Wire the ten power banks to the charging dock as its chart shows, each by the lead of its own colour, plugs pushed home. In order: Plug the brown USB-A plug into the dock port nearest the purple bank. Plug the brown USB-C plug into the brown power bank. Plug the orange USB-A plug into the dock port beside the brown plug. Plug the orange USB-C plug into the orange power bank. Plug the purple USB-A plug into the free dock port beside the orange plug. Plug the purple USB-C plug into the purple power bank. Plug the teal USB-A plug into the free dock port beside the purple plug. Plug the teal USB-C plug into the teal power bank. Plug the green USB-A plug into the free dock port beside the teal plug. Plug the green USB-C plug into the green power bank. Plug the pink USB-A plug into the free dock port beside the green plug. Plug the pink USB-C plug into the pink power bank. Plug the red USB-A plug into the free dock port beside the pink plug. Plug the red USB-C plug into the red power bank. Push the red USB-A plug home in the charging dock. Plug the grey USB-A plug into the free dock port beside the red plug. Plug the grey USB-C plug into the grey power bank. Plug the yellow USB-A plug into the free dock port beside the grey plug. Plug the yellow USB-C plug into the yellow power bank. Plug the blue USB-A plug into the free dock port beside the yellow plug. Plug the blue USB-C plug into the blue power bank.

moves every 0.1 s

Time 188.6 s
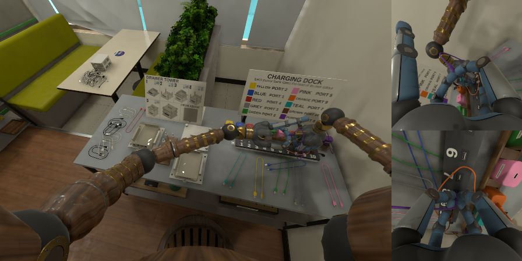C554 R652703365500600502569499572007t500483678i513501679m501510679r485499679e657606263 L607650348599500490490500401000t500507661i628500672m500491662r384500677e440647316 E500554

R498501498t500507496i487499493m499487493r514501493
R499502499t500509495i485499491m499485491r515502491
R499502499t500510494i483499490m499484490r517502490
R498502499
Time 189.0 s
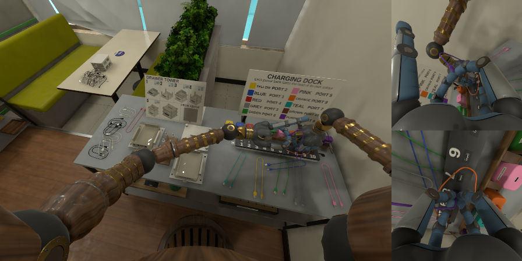C554 R652704365500600502567499575007t500483678i513501679m501510679r485498679e657606263 L607650349599500490490500401000t500507661i628500672m500491662r384500677e440647316 E500554

Rt500510495
Ri484499491
Rt500511494i482499489m499482489r519502489
R498502498500502500500t500512493i480499488m499480488r521502488
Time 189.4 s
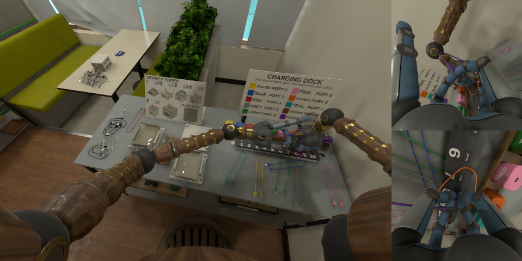C554 R652704365500600502567498575007t500483679i513501679m501509679r485498679e657606263 L607650349599500490490500401000t500507661i628500672m500491662r384500677e440647316 E500554

R499502498500503500500
R499505498e499501503
R498507498500501500500
R498509498t500512493m499480487
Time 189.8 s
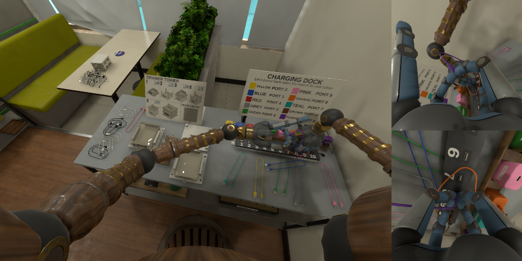C554 R652705365500600502569498573006t500484678i513501679m501509679r485498679e658606263 L607650349599500490490500401000t500507661i628500672m500491662r384500677e440647316 E500554

R498510499
R498510499 Lt500491493
R498508498
R498507498
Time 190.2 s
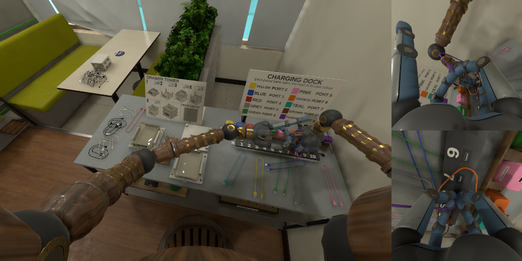C554 R653706366500600502569498572006t500484678i513501679m500509679r485498679e657607264 L607650349599500490490500401000t500508661i628500672m500492662r384500677e440647316 E500554

R498505498
R498501498
R498498498
R498497498
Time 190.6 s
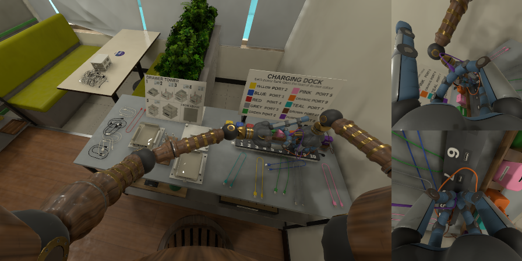C554 R652706365500600501569499573006t500484678i513501679m500509679r485498679e657607263 L607650349599500490490500401000t500508661i628500672m500492662r384500677e440647316 E500554

R498497498
Rt500508496i485499492m500486492r515502492
Rt500510494i483499490m500484490r517502490
Rt500511494i481499489m500482489r519502489
Rt500513493i479499487m499480487r521502487
Rt500512493i480499487
Rt500504496i490499492m499491492r511502492
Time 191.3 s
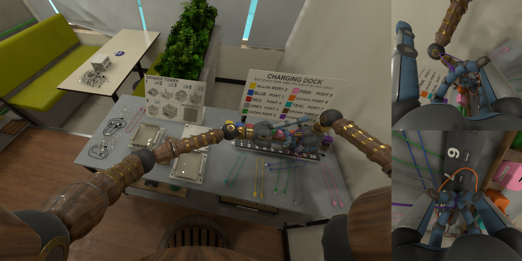C554 R652706365500600502569499573006t500484678i513502679m501509679r485498679e657607263 L607650348599500490490500401000t500508661i628500672m500492662r384500677e439647316 E500554

Rt500489499i510498498m499512498r492502498
Rt500478502i523498501m499526502r478502500
Rt500480502i525498501m499525501r476501501
Rm500521502r479500502
